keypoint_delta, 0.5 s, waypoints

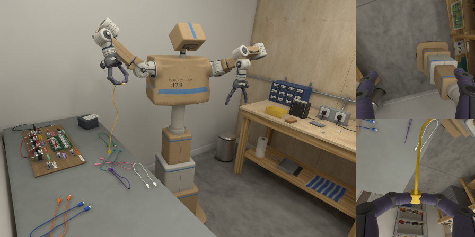R -253 289 1085, 40 88 -25, 53 0 85, 10, tips 0 -14 129, 0 13 130. L 399 437 1391, 0 100 0, -92 0 -38, 126, tips 0 75 146, 0 -74 147. Base. Camera 814, 2 38 92, 100 -6 0

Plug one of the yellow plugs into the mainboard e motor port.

R502499500506501510495501492t500514491i500475483 L502500500500501501500501501 B495492459
